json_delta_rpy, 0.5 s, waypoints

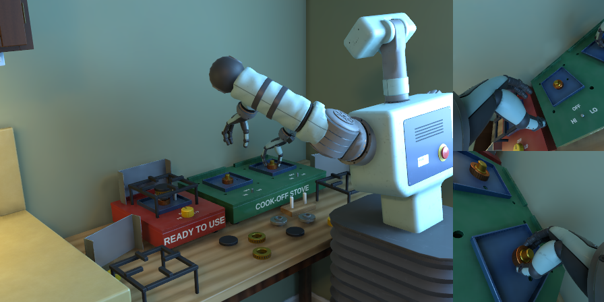R 646 -114 99, 1 0 -100, 92 40 1, 32, tips 10 17 104, 21 62 105, 6 62 105. L 528 160 263, 0 0 -100, -99 -16 0, 53, tips 13 -7 105, 20 -72 105, 5 -72 105. Base. Camera -732 1233 724, 74 -61 -28, -64 -77 -4

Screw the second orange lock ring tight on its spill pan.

{"right": {"position": {"x": 0.4, "y": 0.7, "z": -0.3}, "rotation": {"roll": 0.1, "pitch": -0.2, "yaw": -21.8}, "grip": 0.19, "thumb": {"thumb_x": 10.0, "thumb_y": 36.1, "thumb_z": -14.4}, "index": {"index_x": -3.0, "index_y": -19.1, "index_z": -5.2}, "middle": {"middle_x": -1.5, "middle_y": -19.2, "middle_z": -7.2}}, "left": {"position": {"x": 0.0, "y": 0.3, "z": -0.1}, "rotation": {"roll": -0.2, "pitch": -0.1, "yaw": 0.0}, "grip": 0.64, "thumb": {"thumb_x": 0.1, "thumb_y": -0.3, "thumb_z": 0.0}, "index": {"index_x": 0.0, "index_y": -1.0, "index_z": -0.1}, "middle": {"middle_x": -0.4, "middle_y": -0.5, "middle_z": -0.4}}, "base": {"forward": -0.1, "left": -0.2, "turn_left": 0.0}}
